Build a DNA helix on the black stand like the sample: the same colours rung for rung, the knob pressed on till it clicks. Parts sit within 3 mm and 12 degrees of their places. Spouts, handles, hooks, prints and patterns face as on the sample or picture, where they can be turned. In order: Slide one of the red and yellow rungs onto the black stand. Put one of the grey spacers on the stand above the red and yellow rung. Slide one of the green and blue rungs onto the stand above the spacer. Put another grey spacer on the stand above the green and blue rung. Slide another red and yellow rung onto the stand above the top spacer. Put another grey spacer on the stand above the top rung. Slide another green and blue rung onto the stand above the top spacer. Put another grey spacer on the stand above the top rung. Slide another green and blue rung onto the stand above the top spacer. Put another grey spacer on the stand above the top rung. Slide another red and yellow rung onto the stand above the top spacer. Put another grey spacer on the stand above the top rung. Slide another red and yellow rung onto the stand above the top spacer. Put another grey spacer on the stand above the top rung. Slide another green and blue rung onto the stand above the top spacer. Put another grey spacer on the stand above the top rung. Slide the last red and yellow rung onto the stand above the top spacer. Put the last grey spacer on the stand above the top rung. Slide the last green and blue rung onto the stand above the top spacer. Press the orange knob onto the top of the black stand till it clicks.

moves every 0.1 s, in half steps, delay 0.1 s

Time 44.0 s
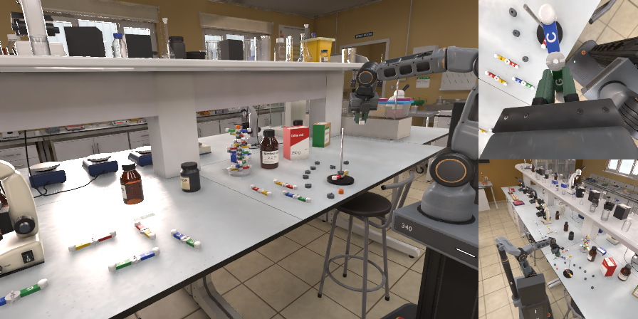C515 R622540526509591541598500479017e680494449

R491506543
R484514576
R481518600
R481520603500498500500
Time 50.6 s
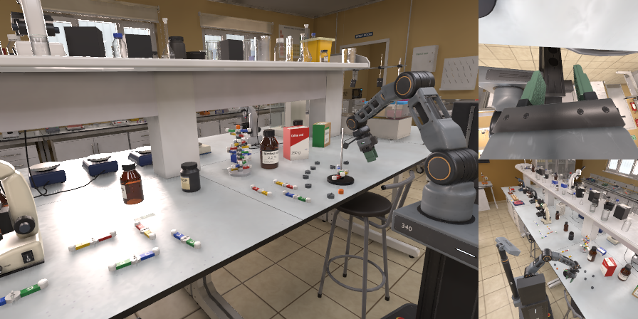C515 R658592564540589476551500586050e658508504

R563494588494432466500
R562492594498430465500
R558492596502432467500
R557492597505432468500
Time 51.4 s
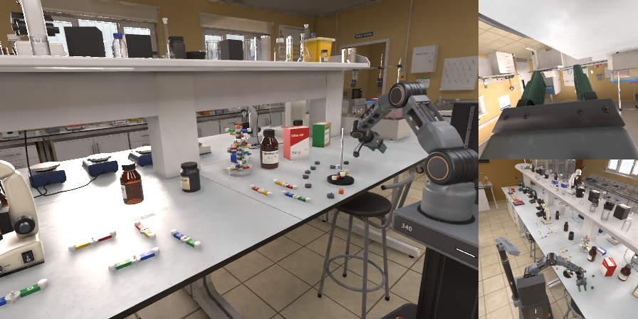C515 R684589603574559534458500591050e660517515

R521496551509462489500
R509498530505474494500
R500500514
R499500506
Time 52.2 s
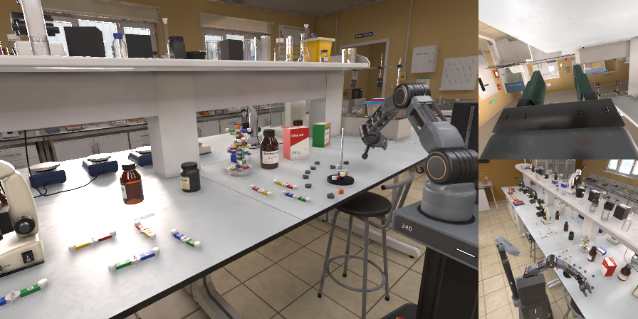C515 R690589615565549558434499575050e665518516

B493500528
R498500501 B488500547
R496500500500498500500 B486499555
B486499555
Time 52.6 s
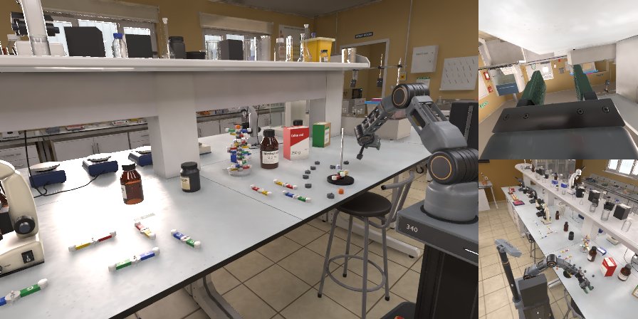C515 R679589617559549564427499568050e663518516

B489500544
B493500525
R502498499
R504498500
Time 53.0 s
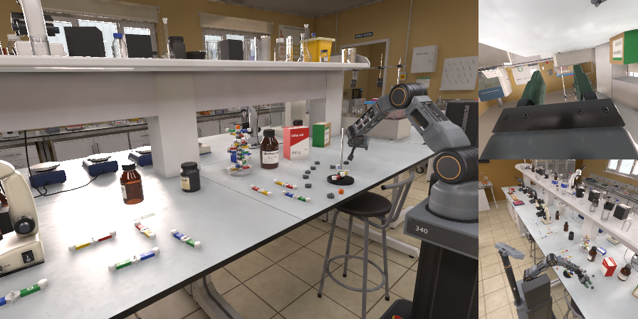C515 R665589617551549571419499559050e661517515

hold
hold
hold
hold
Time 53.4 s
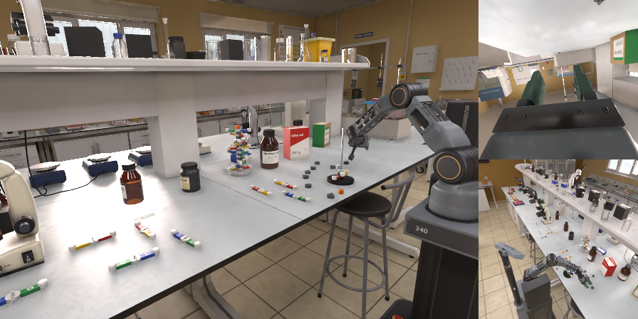C515 R666589618551549570419499559050e661517515

R488508512500496500500
R475518528500490500500
R457530548500484500500
R446540562500482500500
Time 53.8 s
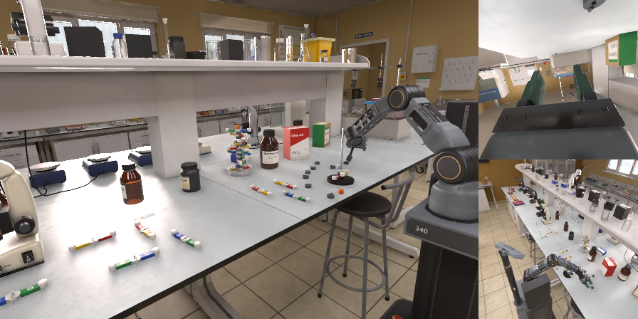C515 R663591622548549573417499555050e661520517

R447546559500482500500
R457546546500484500500
R476538525500490500500
R491530510
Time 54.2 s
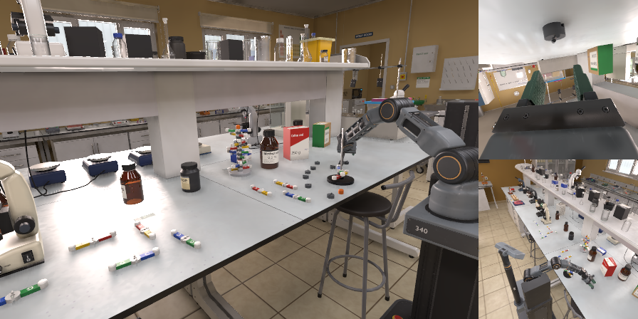C515 R652601633539550578411499545050e657531525

R499516503502498499500
hold
hold
hold
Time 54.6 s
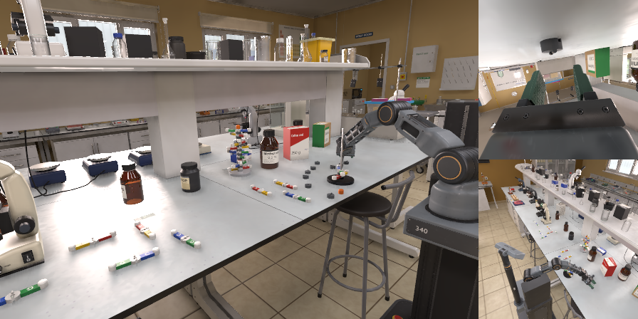C515 R652604633538549578410500544050e656535526

R500514500
R500530500
R500534500
R500528500
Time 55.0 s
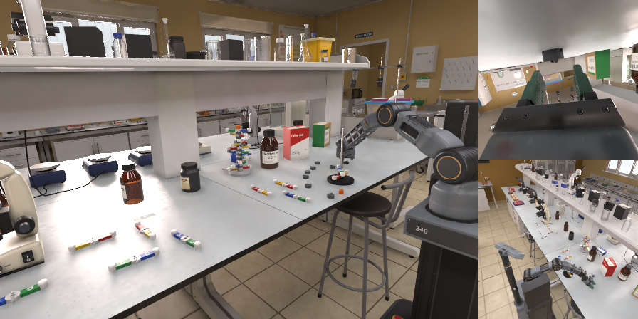C515 R652608633538549578410499544050e656536527

R500522500
R500516500500500500460
R500508500500500500460
R500502500500500500460
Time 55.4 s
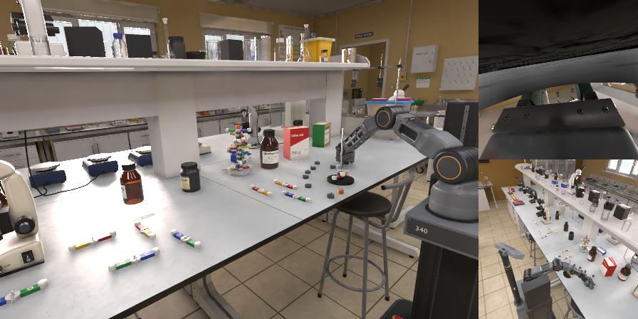C515 R652612633538549578410500544050e655539528

R500500500500500500460
R500500500500500500461
hold
R499496498
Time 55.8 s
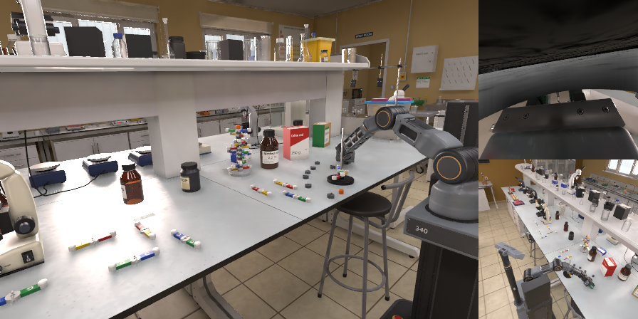C515 R652612633538549578410500544029e655540529

R499478498498502501500
R497456493496502502500
R488430472492504506500
R477416449484506509500
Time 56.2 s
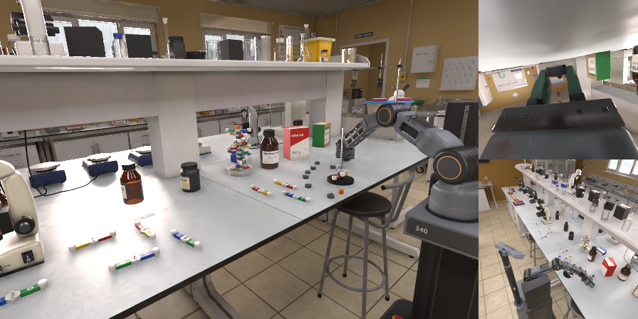C515 R651606632539551577411500545029e656536527

R467408431480502510500
R462414420477500512500
R461414417477500512500
R459414413478502509500
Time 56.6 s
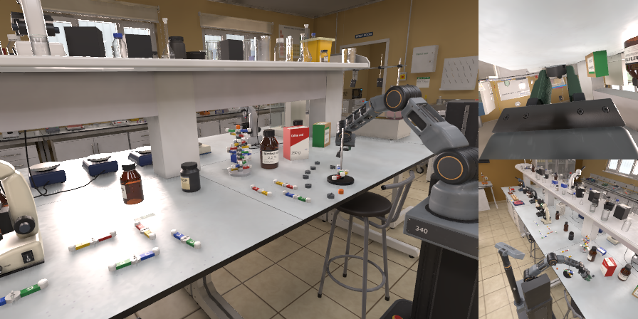C515 R644587617535565568412499547029e656519515

R459414413482508508500
R459414413486512508500
R461412412490516506500
R463414411494520502500
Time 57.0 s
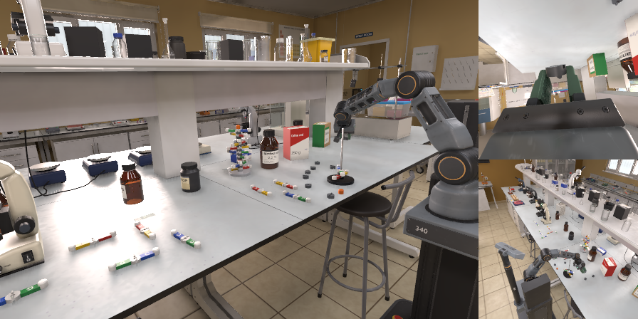C515 R636569598534574558414499552029e657507500

R460416409503520497500
R457422407511518491500
R455428404519516483500
R455436404526514478500
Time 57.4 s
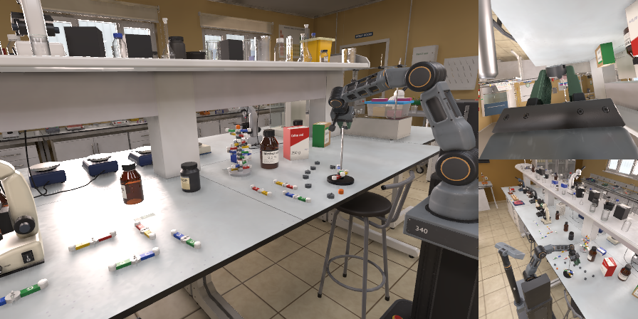C515 R628551579544570556422499563029e657500488

R457454414527512476500
R464474429523512477500
R478504457515510485500
R490522482
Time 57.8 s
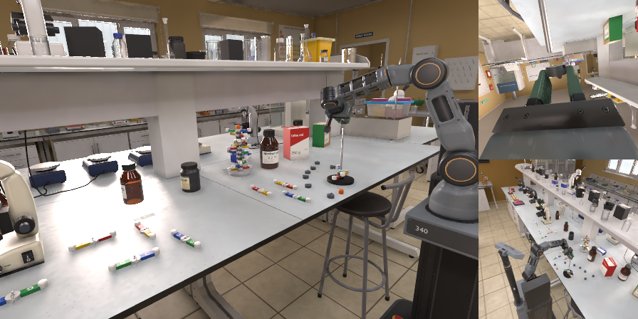C515 R619543562559551563427499569029e655498479

R498520496
R500506500500502500500
hold
R500500500
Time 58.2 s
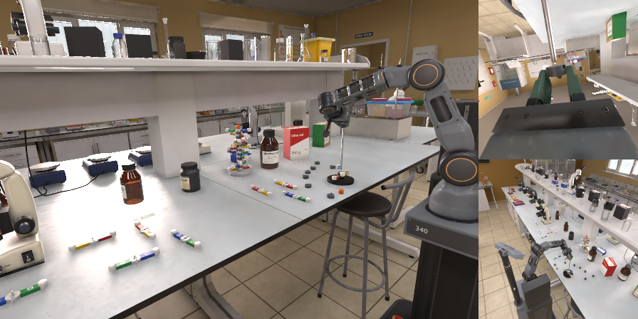C515 R619546560561549562429499570029e653499480

hold
R500502500
R500504500
R501508502
R500510500
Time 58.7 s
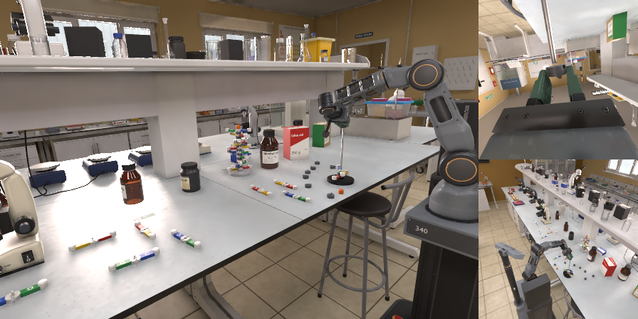C515 R619547561561549562429499570029e653499480

R500510500
R500510500
R500512500
R500512500
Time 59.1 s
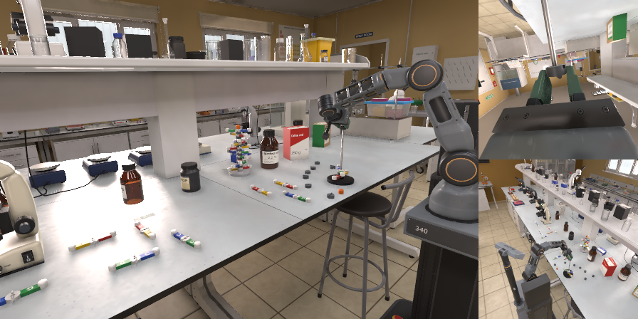C515 R619549561561549562429499570029e652500480

R500508500
hold
hold
hold
R500512500
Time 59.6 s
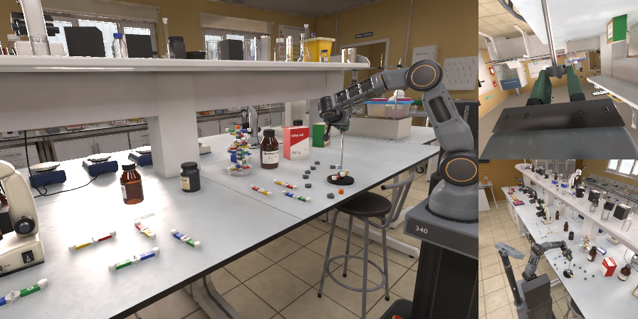C515 R619551561561549562429499570029e652500480

R500530500
R500556500
R500578500
R500600500
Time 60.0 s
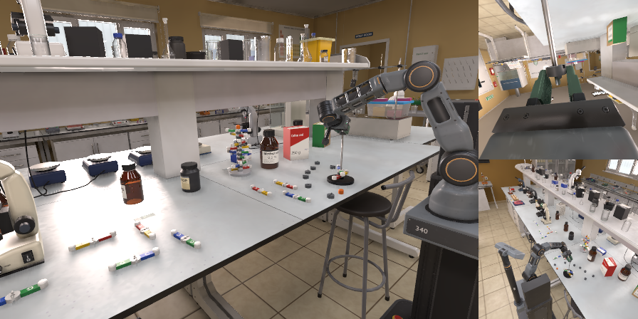C515 R619557561561549562429499570029e651501482

R500612500
R500612500
R500604500
R500586500
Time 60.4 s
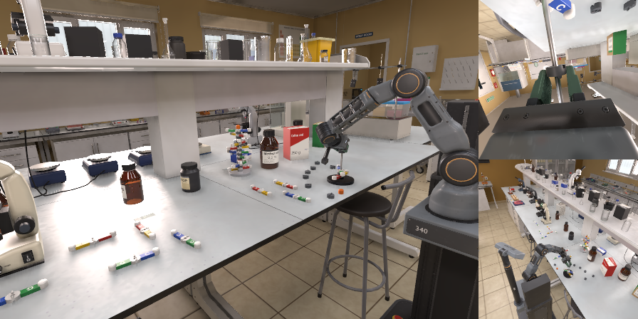C515 R619579561561549562429499570029e643506488

R500568500
R500548500
R500530500
R500516500
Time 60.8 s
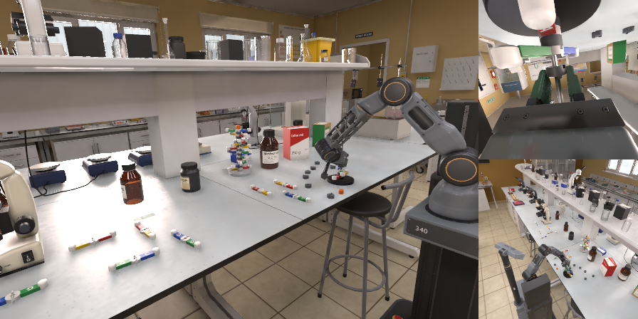C515 R619595561561549562429499570029e637512492

R500508500500500500517
R500504500
hold
hold
